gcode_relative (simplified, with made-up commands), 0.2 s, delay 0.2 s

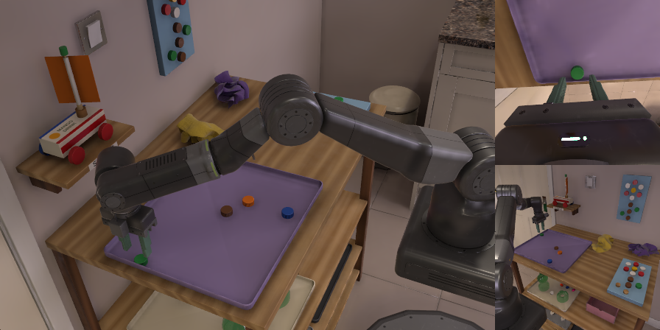R 696 368 896, 0 0 -100, -100 -3 0, 44. Base. Camera 60 966 1750, 39 -69 -61, -89 -45 -6

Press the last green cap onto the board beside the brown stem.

G91 G1 X0.4 Y0.2 Z-0.6 A0.0 B0.0 C0.0 S44.8
